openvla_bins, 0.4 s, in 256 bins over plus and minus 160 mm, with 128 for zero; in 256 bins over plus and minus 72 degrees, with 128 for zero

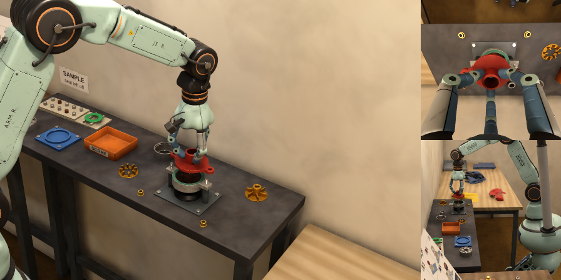R -43 34 1308, -5 85 52, -43 -49 76, 29, tips 0 -22 146, 20 12 146, -19 11 146. Base. Camera 855, 5 -85 -53

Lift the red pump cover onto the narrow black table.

186 133 84 128 127 128 25 128 132 127 124 125 125 133 126 126 128 128 128
